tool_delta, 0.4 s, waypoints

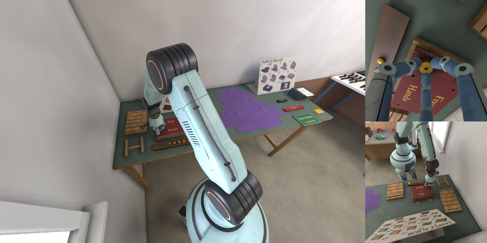R -162 662 481, 0 100 -1, -18 0 98, 18, tips 0 -17 146, 15 9 146, -15 9 146. Base. Head -43 50. Camera 731, 0 76 65, 100 0 0

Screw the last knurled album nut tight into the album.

R500500500500500604485t500514493i483489490m515490491 B500500500 E501500
